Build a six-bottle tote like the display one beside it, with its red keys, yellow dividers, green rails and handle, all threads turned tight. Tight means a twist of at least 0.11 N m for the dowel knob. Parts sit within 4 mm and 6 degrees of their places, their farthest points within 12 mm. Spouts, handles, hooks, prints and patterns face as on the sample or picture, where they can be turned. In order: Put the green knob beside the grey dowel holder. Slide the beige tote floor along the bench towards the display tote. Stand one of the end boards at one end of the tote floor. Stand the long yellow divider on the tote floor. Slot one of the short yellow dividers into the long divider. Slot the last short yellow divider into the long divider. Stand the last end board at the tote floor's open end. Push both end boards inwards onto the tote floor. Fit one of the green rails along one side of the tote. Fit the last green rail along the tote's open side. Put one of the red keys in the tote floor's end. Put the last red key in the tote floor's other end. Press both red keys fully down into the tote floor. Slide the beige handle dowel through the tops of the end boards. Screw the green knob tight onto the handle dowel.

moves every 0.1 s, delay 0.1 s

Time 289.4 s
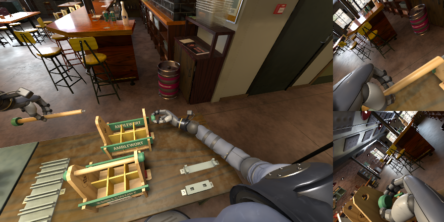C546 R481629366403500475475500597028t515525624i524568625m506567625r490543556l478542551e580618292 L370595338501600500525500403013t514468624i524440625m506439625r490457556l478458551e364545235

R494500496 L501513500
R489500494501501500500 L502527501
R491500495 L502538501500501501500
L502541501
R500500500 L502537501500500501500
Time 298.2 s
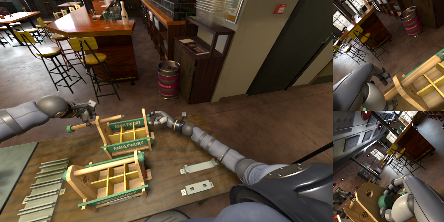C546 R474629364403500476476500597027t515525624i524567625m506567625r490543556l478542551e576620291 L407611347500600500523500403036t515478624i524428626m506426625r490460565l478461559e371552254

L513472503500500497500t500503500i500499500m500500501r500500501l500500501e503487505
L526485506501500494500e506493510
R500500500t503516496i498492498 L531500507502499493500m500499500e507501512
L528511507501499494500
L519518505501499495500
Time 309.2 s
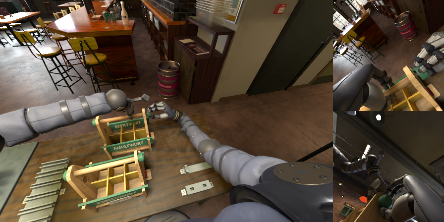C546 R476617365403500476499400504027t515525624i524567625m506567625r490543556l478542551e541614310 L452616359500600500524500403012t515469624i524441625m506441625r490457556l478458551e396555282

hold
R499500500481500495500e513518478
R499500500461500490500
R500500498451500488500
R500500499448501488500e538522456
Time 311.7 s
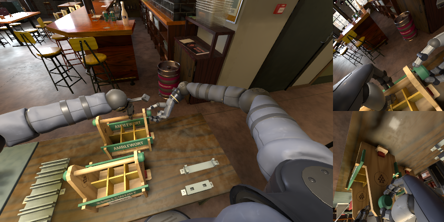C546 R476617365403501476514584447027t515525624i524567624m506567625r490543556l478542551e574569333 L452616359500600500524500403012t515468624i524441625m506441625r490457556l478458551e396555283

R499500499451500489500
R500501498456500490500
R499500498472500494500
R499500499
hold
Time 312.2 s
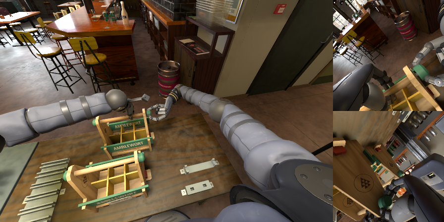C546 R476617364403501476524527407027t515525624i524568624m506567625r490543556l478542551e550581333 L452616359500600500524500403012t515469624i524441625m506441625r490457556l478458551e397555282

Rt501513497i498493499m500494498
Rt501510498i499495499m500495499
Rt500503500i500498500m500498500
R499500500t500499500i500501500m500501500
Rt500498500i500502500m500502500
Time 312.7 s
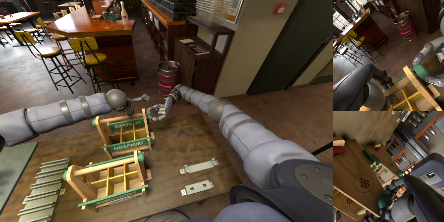C546 R476617364403500476523527407029t515524624i524568625m506568626r490543556l478542551e549582333 L452616359500600500524500403012t515468624i524441625m506441625r490457556l478458551e396555282

Rt500497500i500504500m500503500
Rt500497500m500503500
Rm500504500
Rr500498504l500500503
Ri500501500r500499504l500499504
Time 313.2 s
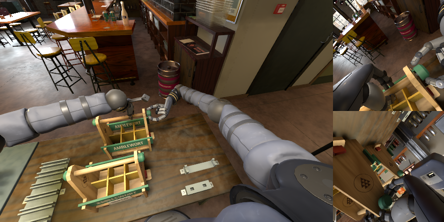C546 R476618365403500476523527407036t515521624i524572625m506572626r490543556l478542551e549582333 L452616359500600500524500403012t515469624i524441625m506441625r490457556l478458551e396555282

Rr500498507l501497506
R500500499503500501500l501498503
R500501500518500505500i499501500r500499505
R501501500534500508500r500500502l500500502
R501500500544500511500r500500502
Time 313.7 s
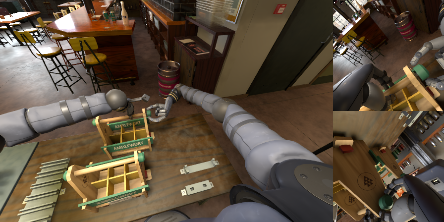C546 R476618365403500476522544413038t515520624i524573625m506573626r490540564l478540557e553581333 L452616359500600500524500403012t515469624i524441625m506441625r490457556l478458551e397555282

R501499499549500512500
R501500499552500513500l501500501
R501500500552500513500
R500500500552500513500e540499483
R500500500552501512500l500499501
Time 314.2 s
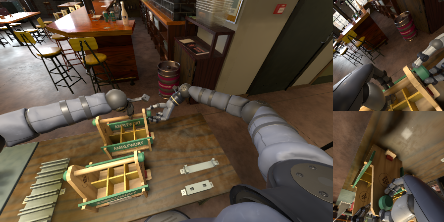C546 R476618365403500476504599484038t515520624i523574625m506573626r490540566l479540559e579579328 L452616359500600500524500403012t515469624i524441625m506441625r490457556l478458551e396555282

R500500500552501512500
R500500499552500513500
R500500499548500512500
R500501500540500510500
R499501500535500510500
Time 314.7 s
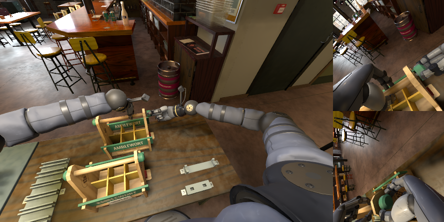C546 R476617364403500475483570569038t515520624i523574625m506573626r490540566l478539560e593583319 L452616359500600500524500403012t515469624i524441625m506441625r490457556l478458551e396555283

R498501499533500509500
R500501500532501508500
R500500500531501508500
R501501500531501508500
R501501500533500509500
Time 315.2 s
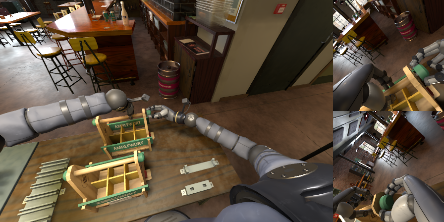C546 R475617364403500475476516596038t515520624i523574625m506573626r490540566l478539560e587609300 L452616359500600500524500403012t515469624i524441625m506441625r490457556l478458551e396555282

R501501500536500509500
R500500500539501510500
R500500500543501511500
R499500500547500511500
R499499500550500512500 Lt501481493i498512495m500508496
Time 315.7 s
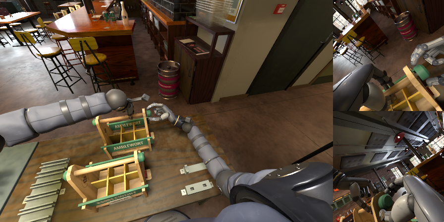C546 R476618365403500476480445581038t515520624i523574625m506573626r490540566l478539560e557628284 L452616359500600500524500403012t515468624i524441625m506441625r490457556l478458551e396555283

R499499500551500513500
R500499500550500512500
R500499500547500511500
R501499500532500507500
hold
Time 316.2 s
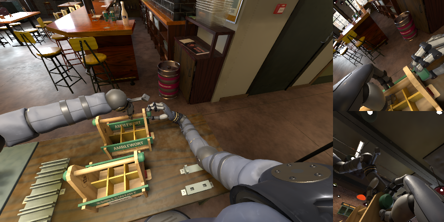C546 R475617364403498477499400510038t515520624i523574625m506573626r490540566l478539560e539618304 L452616359500600500524500403012t515469624i524442625m506441625r490457556l478458551e396555282

R501500500503499499500
hold
hold
hold
hold
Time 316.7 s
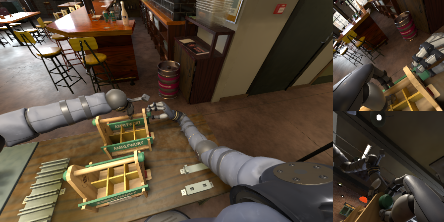C546 R476618364403500476499400504038t515520624i523574625m506573626r490540566l478539560e538614309 L452616359500600500524500403012t515469624i524442625m506441625r490457556l478458551e396555282

Rt500505500i500496500m500494500
hold
Rt500505500m500494500
Rt500499500i500496500
Rt500499500m500499500
Ri500496500m500500499
Rt500506499i500501500m500497499
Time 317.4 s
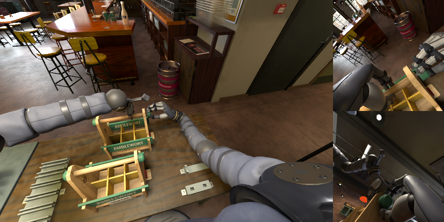C546 R476617365403500476499400504031t515522625i524568625m506569626r490540566l478539560e538614309 L452616359500600500524500403012t515469624i524442625m506441625r490457556l478458551e396555282

Rt501510498i500498499m500494498r500500498l501501498
Rt501509498r500500497
Ri500496499l501501497
R500500500493500498500t500508498r500500497
R500500500475500494500t500509498i499496499m500494498r500500497l501500498e512523470
R500500499459500490500l500500498
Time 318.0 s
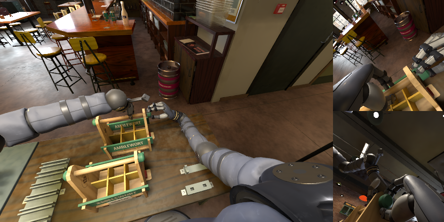C546 R476618365403500476497401513028t515525624i524568625m506568625r490540562l479540556e539615307 L452616359500600500524500403012t515469624i524442625m506441625r490457556l478458551e396555282

R501499498451500488500r500500497l500500498 L501499499
R501499499448501487500t501511498i499495499m500493498l500500498
R501500500447501487500t502512498r500501497l500501498e543513466
R501499501448501488500l500501498e563498487
R501500500454501489500t502513497r500501498l500501498
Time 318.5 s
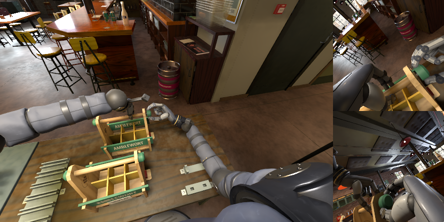C546 R476618365403501475478452585028t515525624i523568625m507567625r490540558l478540553e554628285 L452616359500600500524500403012t515469624i524442625m506441625r490457556l478458551e397555283

R500500500459501490500r500501498e565471524
R499500500463500491500
R499500499467500492500
R500500499470500493500r500502499l500501499
R500500500471500493500
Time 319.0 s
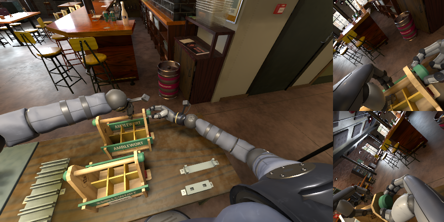C546 R475618364403500476476521595028t515525624i523568625m507567625r490542556l478541551e585612298 L452616359500600500524500403012t515469624i524442625m506441625r490457556l478458551e396555282

R500500500470500492500
R501501500469500492500
R501501500468500492500
R501501500465500491500e495465522
R501501500457500489500
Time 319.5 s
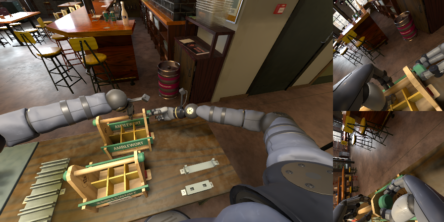C546 R476618364403499476483571568028t514525624i523568625m507567625r490543556l478542551e593583318 L452616359500600500524500403012t515469624i524442625m506441625r490457556l478458551e396555283

R500500501450500487500
R500500500447499486500
R500500500447499487500
R500500500447500487500
R500500500447500487500
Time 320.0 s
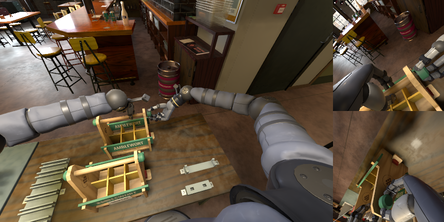C546 R476618365403500477504599484028t514525624i523568625m507568626r490543556l478542551e583574328 L452616359500600500524500403012t515468624i524441625m506441625r490457556l478458551e397555283

R500500500447500488500t504512497m499492497
R500500500448500488500e448517508
R500500499450500489500
R500500499455500491500
R500500499472499495500
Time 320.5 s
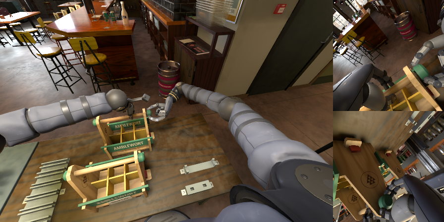C546 R476617365403501477522543412028t515525624i523568625m506567626r490543556l478542551e559579334 L452616359500600500524500403012t516468624i524441625m506441625r490457556l478458551e397555283

hold
R501501498498500500500
Rt500512497
hold
Rt500509498i500496499m500495498
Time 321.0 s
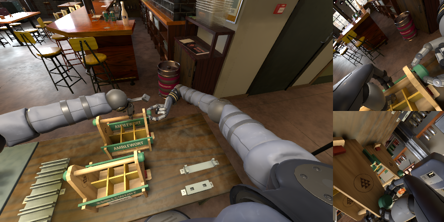C546 R476617364403501476523527406028t516525624i523568625m506567625r490543556l478542551e549582333 L452616359500600500524500403012t515468624i524441625m506441625r490457556l478458551e396555283

Rt501503500i500499500m500498500
R500500500t501499500i500501500m500501500
Rt501498500i500502500m500502500
R499500499t500497500i500504500m500503500
Rt500497500i500504500m500503500
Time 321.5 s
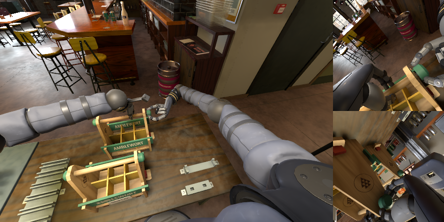C546 R476617365403500476523527406032t516523624i524570625m506569626r490543556l478542551e548582333 L452616359500600500524500403012t515469624i524441625m506441625r490457556l478458551e396555282

Ri500502500
Ri500501500m500503500r500498504l501498504
Rm500502499l500499503
R500500500t499499500r500498507l501498506
R500500500503500501500r500500504
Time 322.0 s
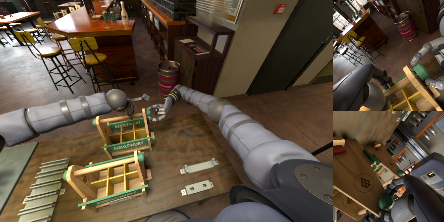C546 R475618364403500476523527406038t516520624i524573625m506573625r490541559l478541554e549582333 L452616359500600500524500403012t515469624i524441625m506441625r490457556l478458551e396555282

R500500500518500505500r500500503l500499502e524500499
R501500500534500508500i500501500r500500502l500500502
R502499500544500511500r500500502
R501500499549500512500
R500500499552500513500r500500502l500500501
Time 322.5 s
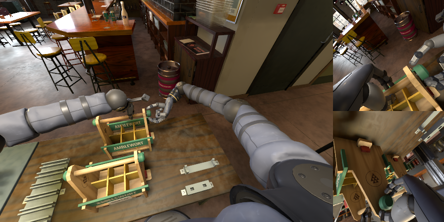C546 R475618365403500476517572433039t515520624i524574625m506573625r490541564l478540558e563581332 L452616359500600500524500403012t515469624i524441625m506441625r490457556l478458551e396555282

R500500499552500513500l500500501e546496485
R500499500552500513500r500499501
R500500500552500512500
R500500500552501513500
R500500499552501513500
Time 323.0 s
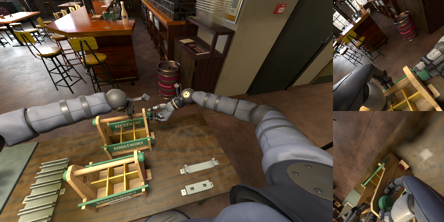C546 R475617365403500476494597523039t515520624i524574625m506573625r490540566l478540559e586580324 L452616359500600500524500403012t515469624i524441625m506441625r490457556l478458551e396555283

R500500499547500512500
R500500499540500510500
R500501500535501509500
R498500499533500509500
R498501500532500508500
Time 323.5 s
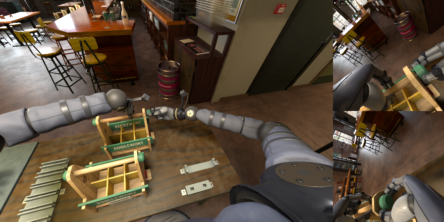C546 R475617364403500476479550584039t515520624i524574625m506573625r490540566l478540559e593591313 L452616359500600500524500403012t515469624i524441625m506441625r490457556l478458551e396555282

R500501500531500508500
R501501500532501508500
R501501500534501509500
R500500500536501509500
R500500500538500510500
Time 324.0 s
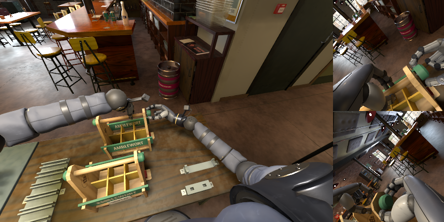C546 R475617364403500476476490597039t515520624i524574625m506573625r490540566l478540559e576621290 L452616359500600500524500403012t515468624i524441625m506441625r490457556l478458551e396555283

R500500500543500510500
R500500500547500511500
R499499500550500513500
R499499500552500513500
R499499500550500512500
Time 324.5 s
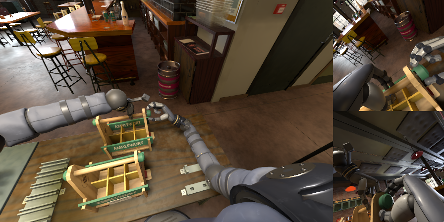C546 R475618364403500476487418556039t515520624i524574625m506573625r490540566l478540559e547627289 L452616359500600500524500403012t515469624i524441625m506441625r490457556l478458551e396555283

R500499500547500511500
R501499500532500507500
hold
R501500500503499499500
Lt501482494i497513495
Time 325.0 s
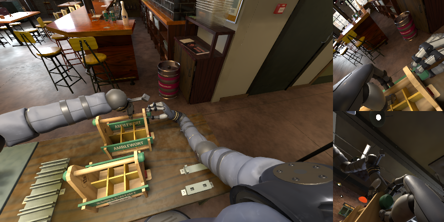C546 R475618364403499477500400504039t515520624i524574625m506573625r490540566l478540559e538615308 L452616359500600500524500403012t515469624i524441625m506441625r490457556l478458551e397555282

R501499500
hold
hold
Rt500503500i500498500m500498500
Rt500505500i500495500m500496500
Rt500505500
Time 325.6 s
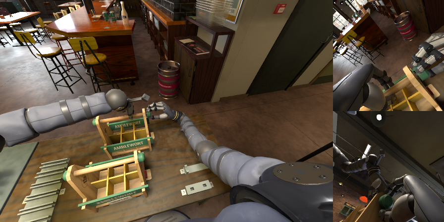C546 R476617364403500476499400504037t515521624i524573625m506573625r490540566l478540559e538614309 L452616359500600500524500403012t515469624i524442625m506441625r490457556l478458551e396555283

Rt500505500i500496500m501496500
Rt500499500i500496500m501496500
Ri500501500m500496500
Rt500505499i500499500m500499500
Rt501512498i499498499m500499499r500500498l501500499
R500500500499500500500t501514497i499495499m500497498r500500497l501500497
R499500500484500496500t501510498i500496499
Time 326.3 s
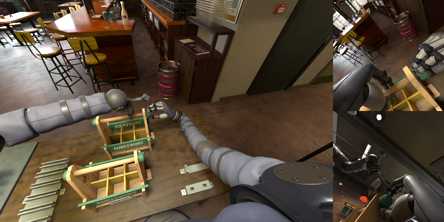C546 R476617364403500476499400504030t515524624i524569625m506569625r490540565l478540559e538614309 L452616359500600500524500403012t515469624i524442625m506441625r490457556l478458551e396555282

R499500500465500491500i500495499r500500497e516529459
R500500498454500489500t501509498m500495499r500500497l500500498
R501499498449500488500t501511498i499494499l500501498
R501500500447501487500t501512497m499494498r500500497l501501498e536519458
R501499501447501487500t502513497i499493499l500501498e554506476
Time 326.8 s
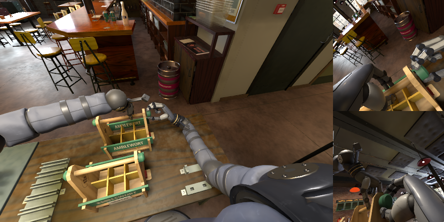C546 R475618364403501475484422560028t515525624i524569625m507569625r490540561l479540555e547626290 L452616359500600500524500403012t515469624i524442625m506441625r490457556l478458551e396555283

R500499500451501488500r500501497l500501498e566492497
R500500500457501490500l500500498
R500500500462501491500e562465531
R499500500466500492500r499501499l500501498
R500500500469500492500
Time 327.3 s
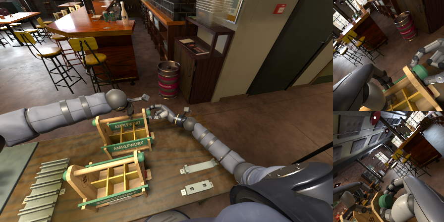C546 R475617364403500475475498597028t515525624i524568625m506568625r491541557l479541552e578620291 L451616359500600500524500403012t515469624i524441625m506441625r490457556l478458551e396555283

R500500500470500492500
R500500500470500493500m500495499r500501499
R501501500469500492500
R501502500468500491500
R501501500466500491500
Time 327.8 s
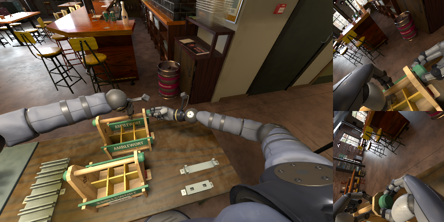C546 R475617364403499476479552583028t515525624i524568626m506568625r490542556l478542551e593589315 L452616359500600500524500403012t515469624i524441625m506441625r490457556l478458551e396555282

R500501500459500490500
R500501500452500488500
R500501500448500487500
R500500500447500486500
R500500500447499487500
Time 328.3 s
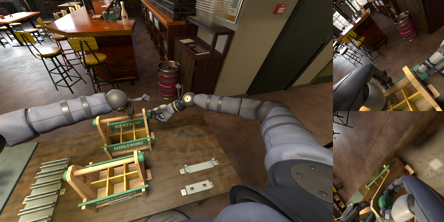C546 R475618365403500477495598520028t515525624i524568626m506568625r490542556l478542551e588575325 L452616359500600500524500403013t515469624i524441625m506441625r490457556l478458551e396555283

R500500499447499488500
R500500499447499488500 Lt500481494m500508497
R499500500447499488500
R499500499449500488500e446518506
R500500499452500489500
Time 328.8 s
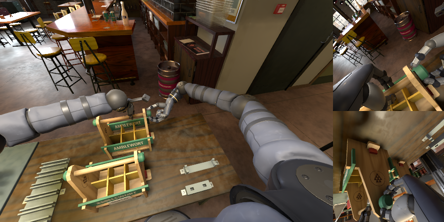C546 R475618365403501476517571431028t514525624i524568626m506568625r490542556l478542551e566577333 L452616359500600500524500403012t515469624i524441625m507441625r490457556l478458551e397555283

R500500498465500493500
R500499498484500497500
R500500498496500500500
hold
Rt502512497i499494498r500501500
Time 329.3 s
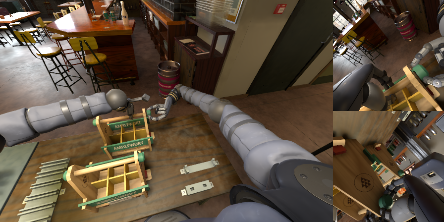C546 R475617364403501476523527406028t515525624i524568626m506568625r490542556l478542551e549582333 L452616359500600500524500403012t515469624i524441625m507441625r490457556l478458551e397555283

Rt501506499i499497499m500497499
Rt500499500i500501500m500501500r500499500
Rt500498500i500502500m500502500r500499500
Rt500497500i500503500m500503500
R500500500t500497500i500504500m500504500
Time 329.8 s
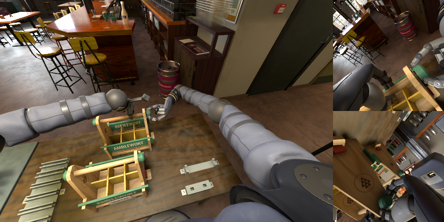C546 R475617364403500476523527406031t514523624i524570626m506569625r490542556l478542551e549582333 L452616359500600500524500403012t515469624i524442625m507441625r490457556l478458551e397555283

Rt500497500i500504500
Rr500500503l500498503
Ri500501500r500499504l500499503
R500500500511500503500r500497505l501498506
R500500500528500507500t501500500r500499506l500499503
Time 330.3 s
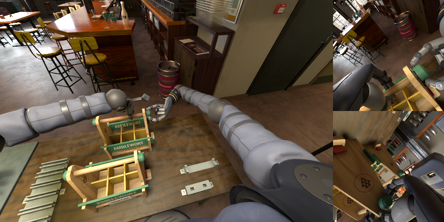C546 R475618364403500476523527406039t514520624i524574625m506573625r490541559l478541553e549582333 L452616359500600500524500403012t515469624i524442625m507441625r490457556l478458551e396555282

R501499500541500510500
R501499499548500511500r500501503l500500502
R501500499551500512500r500500502
R501500500552500513500
R500499500552500513500r500500501l500500502
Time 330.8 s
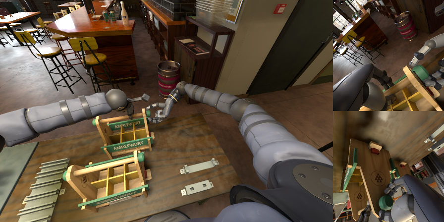C546 R475618364403500476513586450039t515520624i524574626m506573625r490540565l478540557e572579331 L452616359500600500524500403012t515469624i524442625m507441625r490457556l478458551e396555282

R500500500552500513500e536501482
R500500500552500513500
R500500500552500513500
R500500499550501512500
R500500500543501511500
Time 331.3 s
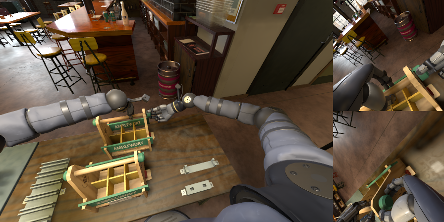C546 R475618364403500475489590543039t515520624i524574626m506573625r490540566l478540559e590582321 L452616359500600500524500403012t515469624i524442625m507441625r490457556l478458551e396555283

R500500500537500510500
R499501499533500509500
R499501499532501508500 Li498512496
R499501500531501508500
R500501500531501507500
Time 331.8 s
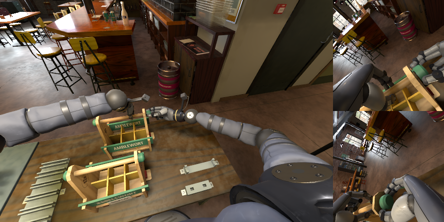C546 R475617364403500475477538590039t515520624i524574626m506573625r490540566l478540559e591600308 L452616359500600500524500403012t515469624i524442625m507441625r490457556l478458551e396555282

R501501500532500508500
R501500501535500509500
R500500500537501509500
R500500500541501510500
R500500500545500511500
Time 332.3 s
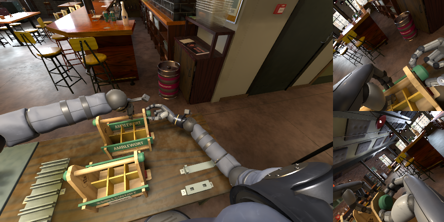C546 R475618364403500476476476594039t515520624i524574626m506573625r490540566l478540559e566626285 L452616359500600500524500403012t515469624i524442625m507441625r490457556l478458551e396555283

R499500500549500512500
R499499500551500513500
R500499499551500513500
R500499500549500511500
R500499500540500509500
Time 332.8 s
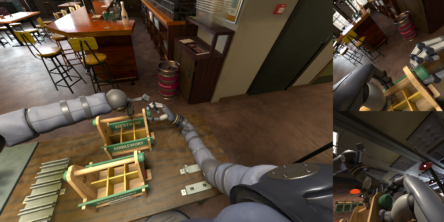C546 R475618364403499477491409540039t515520624i524574626m506573625r490540566l478540559e542623296 L452616359500600500524500403012t515469624i524442625m507441625r490457556l478458551e397555283

R501499500522499504500
hold
hold
hold
hold
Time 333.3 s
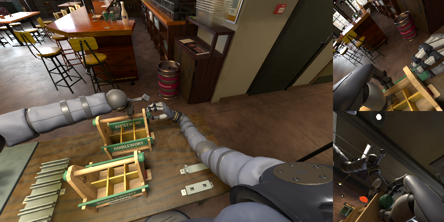C546 R475618364403500476499400504039t515520624i524574626m506573625r490540566l478540559e538614308 L452616359500600500524500403012t515469624i524442625m507441625r490457556l478458551e396555283

R500499501500500500500
hold
hold
hold
Rt500505500i500495500m500495500
hold
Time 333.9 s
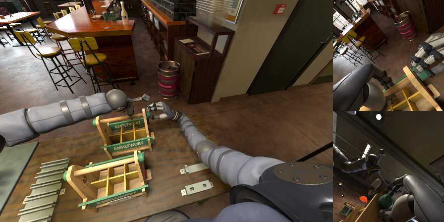C546 R475618364403500476499400504039t515520624i524574626m506573625r490540566l478540559e538614309 L452616359500600500524500403012t515469624i524442625m507441625r490457556l478458551e396555283

Rt500505500i500494500m500495500
Rt500499500i500494500m500495500
Rt500499500i500494500m500495500
R500500500t500502500i500498500m500499500
Rt500509499i499498499m500499499r500500499l501500500
Rt501514497i499496498m500497498r500500497l501500498
